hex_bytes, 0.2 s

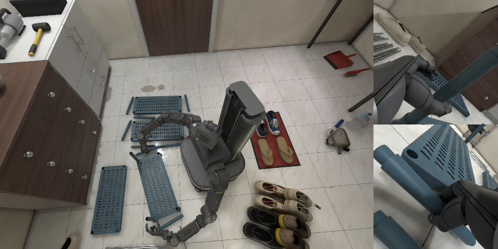R -411 1526 570, 2 100 1, 21 0 -98, 0, tips 12 32 102, 20 46 104, 6 42 104, -9 36 47, -19 35 43. L -293 1399 -9, -50 1 86, 86 0 50, 55, tips 13 -5 104, 20 -72 105, 5 -73 105, -8 -34 55, -18 -33 49. Base. Camera 1559, -3 87 49, 100 3 0

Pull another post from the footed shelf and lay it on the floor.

8057FC8868117E57D0FFF80E7FE80B8008008008008008008008008008008008007FB7FB8C280080080050F800800800800800800800800800800800800800800800800800800
